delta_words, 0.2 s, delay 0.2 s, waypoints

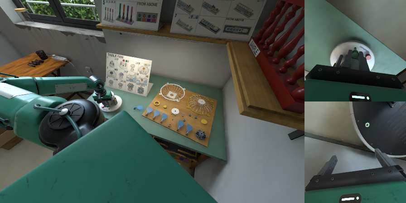R 120 1036 -390, -1 100 1, -8 -1 100, 110. L -331 619 508, 0 100 0, -100 0 -7, 19. Base. Head 46 49. Camera 1471, 0 75 66, 100 0 0

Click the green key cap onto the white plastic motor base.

R right 1 tipaway 0 L down 12 near 1 tipaway 0 close 19 B500500500 E499500
